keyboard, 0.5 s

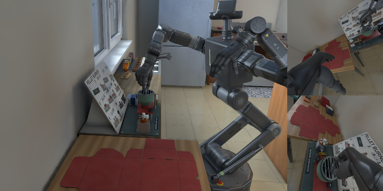R 22 459 1288, 2 100 0, -57 1 -82, 2, tips 15 35 124, 16 58 126, 7 45 62, -10 43 56, -22 41 51. L 351 296 1054, 0 100 0, 96 0 28, 96, tips 15 12 123, 21 -106 124, 4 -106 125, -13 -107 122, -28 -104 102. Base. Camera 630, 1 36 93, 100 -2 0

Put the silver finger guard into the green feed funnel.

R> f11 x2
